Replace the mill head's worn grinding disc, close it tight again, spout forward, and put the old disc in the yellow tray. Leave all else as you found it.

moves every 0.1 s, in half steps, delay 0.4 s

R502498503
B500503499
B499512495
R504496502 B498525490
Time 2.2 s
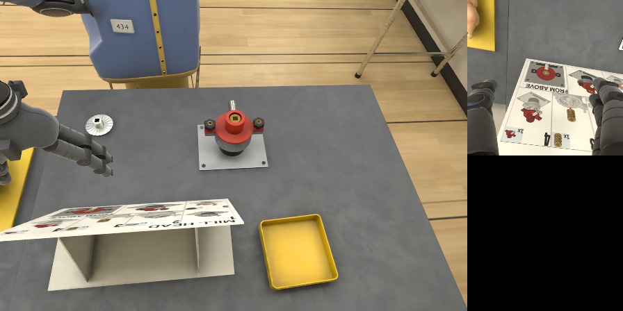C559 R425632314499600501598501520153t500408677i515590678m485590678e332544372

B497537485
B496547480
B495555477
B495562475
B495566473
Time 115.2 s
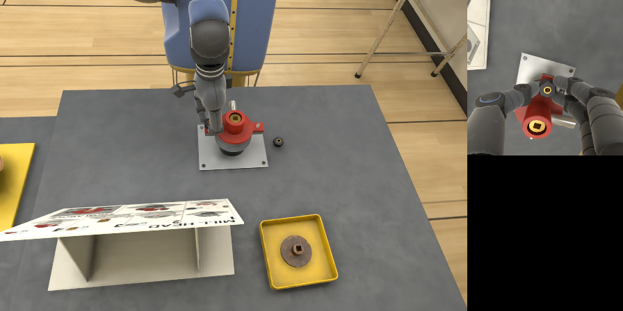C559 R496659367500600501470500595023t500478676i515523678m485523678e394543399

Rt500498500i500502500m500502500
Rt500497500i500503500m500503500
Rt500497500i500504500m500504500
hold
Rt500497500i500501500m500501500
hold
Rt500498500
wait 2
R503498501
R506502490
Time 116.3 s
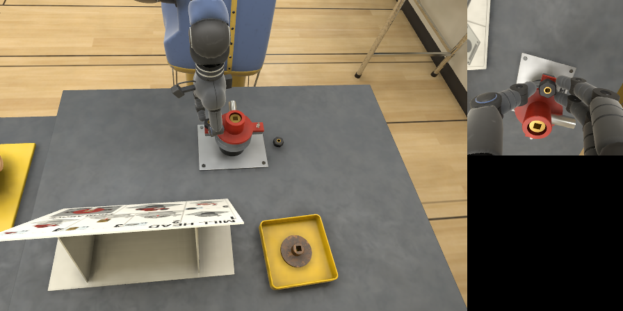C559 R496659367500600500470500595032t500473676i515527678m485527678e393543399

R513504483e516502491
R531504493e528498488
R545500513
R530500543i500491499m500497499
R499500561i500488499m500499500
R467498538i500494499
R452496501i500499500e452506517
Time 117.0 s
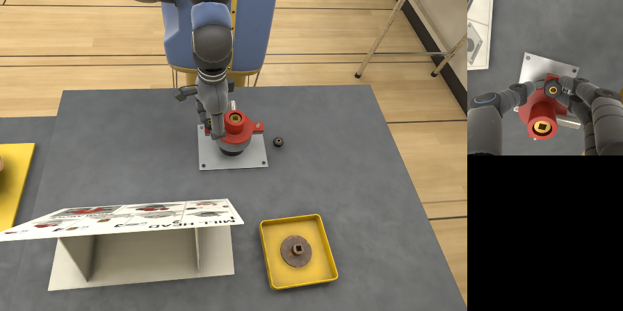C559 R499660366500600501470499595037t500472677i515535679m485528678e399543397

R442498483i500501500e450506518
R441500486t500509498i500502500
R470498469t500513497
R510496446t500511498
R543498459t500503500
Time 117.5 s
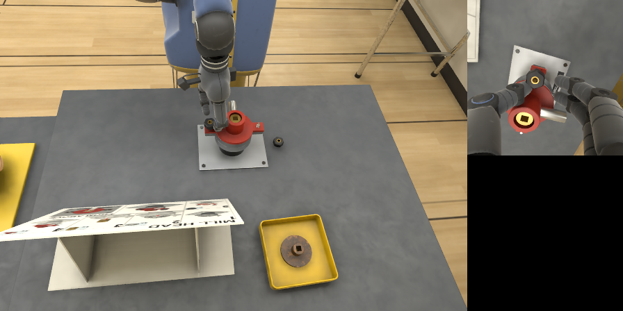C559 R497660373501600500469501595040t500464678i515525678m485527678e393543400

R556502493t500498501e549496481
R562500515m500490498e547492486
R554498524m500487497
R529498546i500492499m500491498
R496500560i500488498m500499500
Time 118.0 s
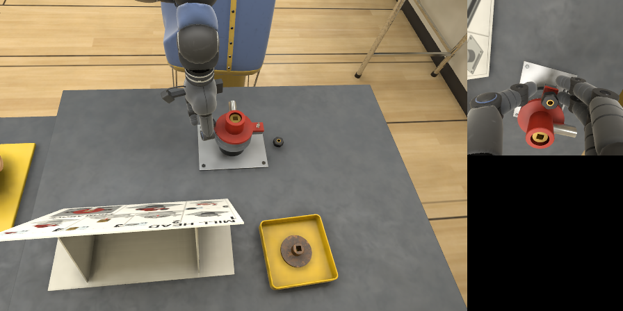C559 R492660364501600501469499595034t500475676i515527678m485535680e391544399

R467496538i500494499
R453496500i500499500m500503501e452506517
R443498482e450508518
R439500487t500509498m500501500e450510518
R468500470t500512497e482508501
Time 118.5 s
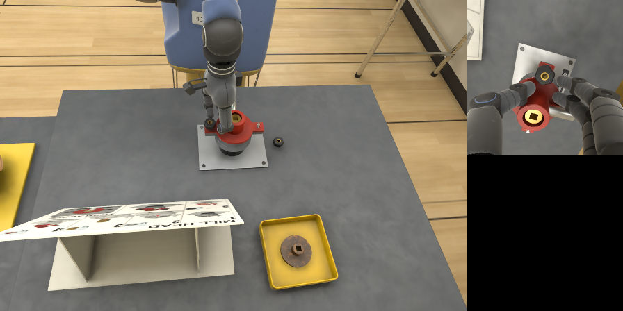C559 R501660372500600500470500595031t500472677i515527678m485524677e397543398

R510498446t500511497
R543498459t500503499
R556500493t500499501
R560498516t500497501m500490499
R554498524m500487498
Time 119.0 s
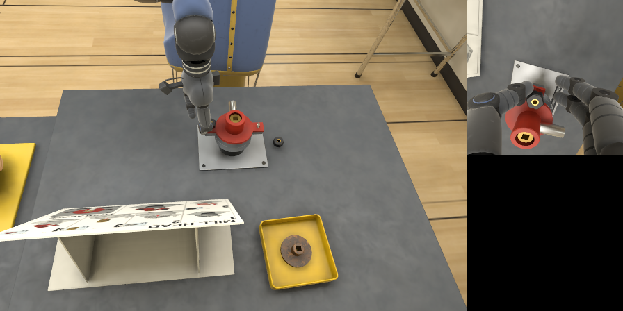C559 R489660369501600500469500595033t500471677i515526678m485526678e387544402

R530498547m500491498e510494501
R496500560i500489498m500498500e477496516
R466498536m500502500e455502517
R452498498i500499500
R442498483
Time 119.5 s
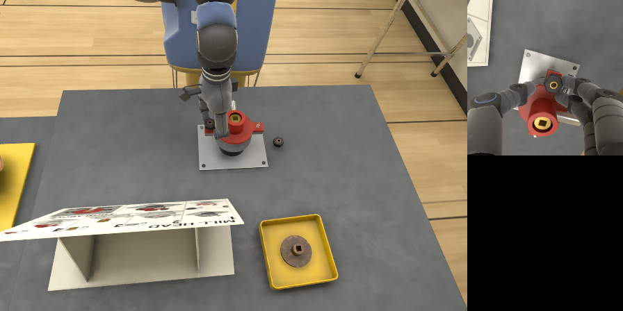C559 R500660366500600501469499595036t500473677i515535680m485527678e398544397

R439500487t500509498i500501500
R470498469t500512498
R511498447t500511498e525504483
R544500460t500503499
R556500493t500499500
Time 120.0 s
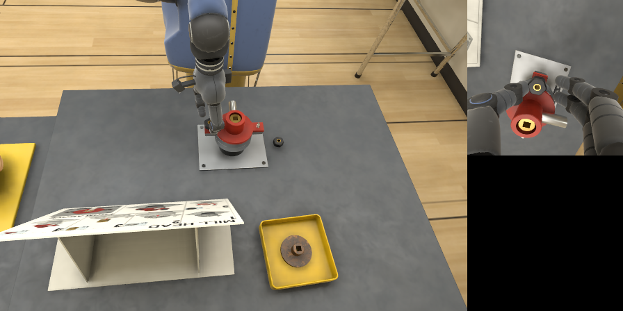C559 R494660371501600500469500595041t500463678i515526678m485526678e390544400

R559500514m500491499
R554498524t500498501m500487498
R529498546i500492499e508494502
R496500560t500499500i500489498m500498500
R467496538m500501501
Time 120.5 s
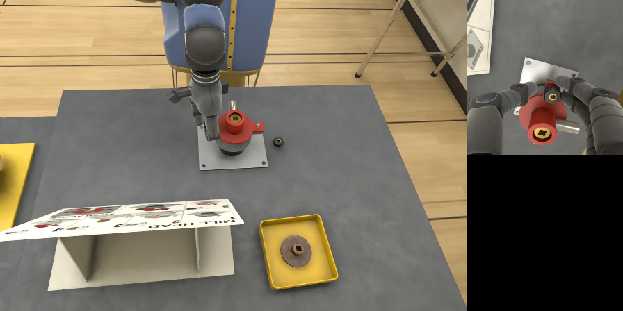C559 R495660364500600501469499595035t500474676i515526678m485536679e394544398

R452496501i500499500
R442500483
R438500485t500509498i500501500m500501500
R470498469t500513498e484506505
R511496447t500511498e524500486
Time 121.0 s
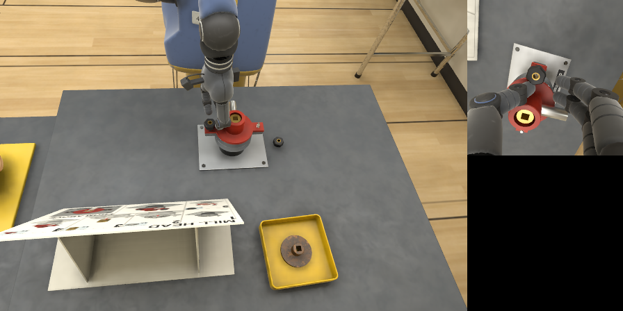C559 R499660374500600500469500595033t500470677i515526678m485525678e395543399

R544498460t500502500e546498475
R554500494t500498500e547498477
R559500514m500490498e544498484
R553500522m500487497
R529498546i500492499m500492498
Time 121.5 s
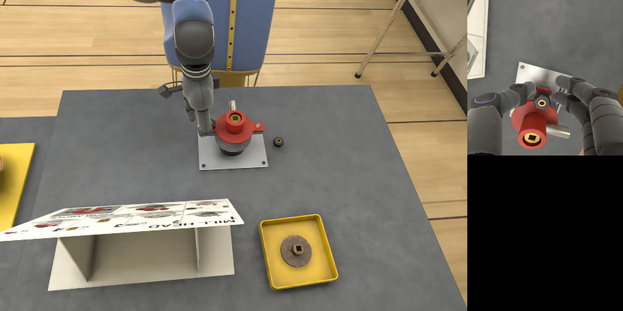C559 R490660365501600500469500595030t500474676i515526678m485527679e389545400

R495500563i500488498m500499500
R467496538i500494499m500502501
R452496498i500499500e452506517
R442498483i500501500e450506518
R439500487t500509498
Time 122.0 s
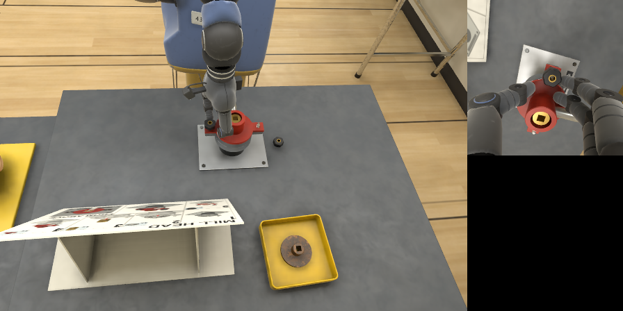C559 R502660369500600501469499595033t500472676i515531679m485524677e399543397

R468500470t500513498
R508498447t500512498
R543498459t500503500
R553500495t500498500e545494483
R534498522m500491498
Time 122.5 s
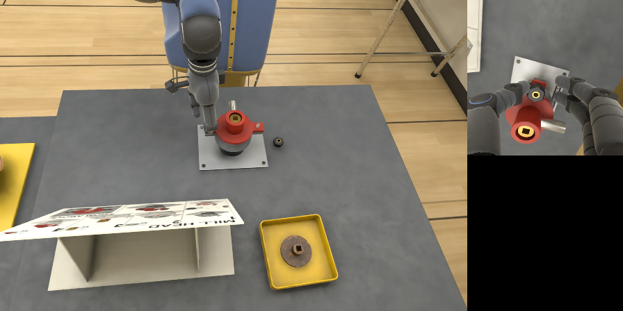C559 R490660371501600500469500595039t500465678i515526678m485526678e387544401

R508498530m500487497
R496496521m500491498
Rm500498500
R502498503m500501500
hold
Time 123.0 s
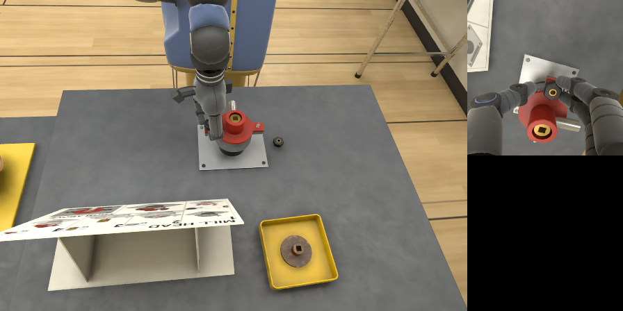C559 R496660365500600501469499595034t500473676i515527678m485531679e394544398

R504498500m500502500
R506498487
R513500479
R532500491
R545500513
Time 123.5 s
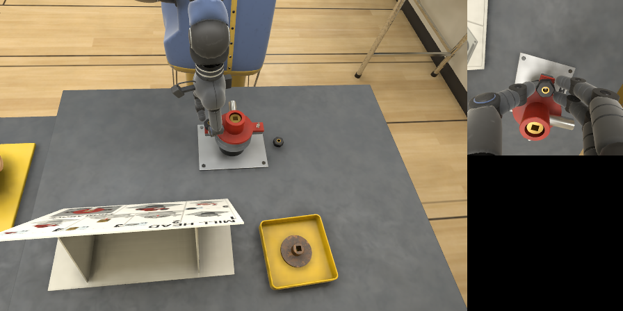C559 R496660368500600500469500595032t500472676i515527678m485525678e393544398

R528500544i500491499e510496501
R497500562i500488498m500499500e477496516
R467498538i500494499
R452498498i500499500
R442500483t500502500i500501500
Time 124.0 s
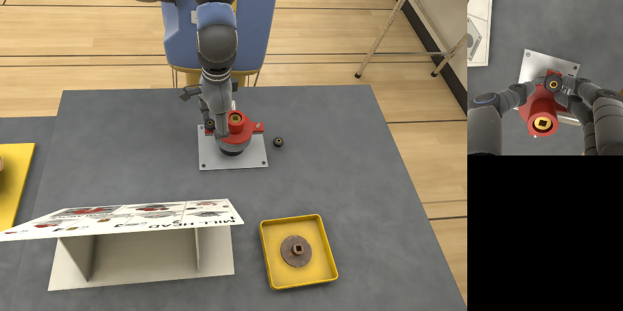C559 R500660366500600501470499595037t500472676i515535679m485527678e398544396

R439500487t500509498
R468498470t500512498i500501500e483506503
R511496447t500511498i500501500e524502486
R544498460t500502500e546500475
R557500494t500499500e548498479
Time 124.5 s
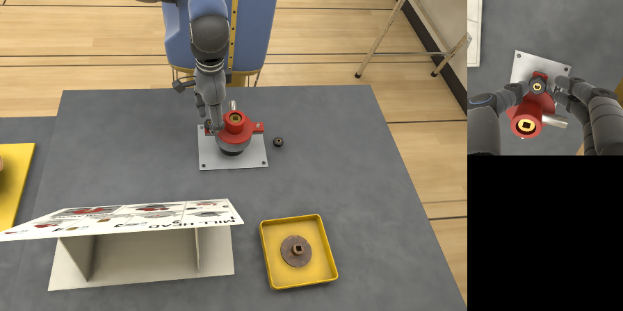C559 R492660371501600500469500595040t500463678i515525678m485526678e387546400

R561500513m500491499
R554500524t500498500m500488498
R530498547i500492499m500492498
R497500562i500488498m500498499
R466498536i500494499m500501500e455502517
